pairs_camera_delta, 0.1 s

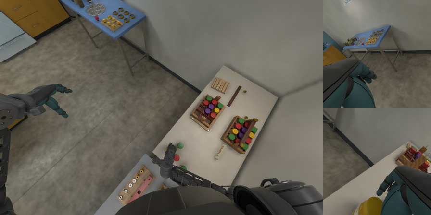R 58 328 845, 0 34 94, 43 -85 31, 38, tips 15 10 125, 15 83 126, 7 43 74, -10 40 66. L -411 -21 466, 0 34 94, 18 93 -33, 96, tips 15 12 123, 21 -106 124, 4 -106 125, -13 -107 122. Base. Camera 1782, 0 -34 -94

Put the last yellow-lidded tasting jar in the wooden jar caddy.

R: position x=+0 y=+0 z=+0 grip=-6 thumb thumb_x=+0 thumb_y=+4 thumb_z=+0 index index_x=+0 index_y=-4 index_z=+0 middle middle_x=+0 middle_y=+0 middle_z=+0 ring ring_x=+0 ring_y=+0 ring_z=+0 | L: position x=+0 y=+0 z=+0
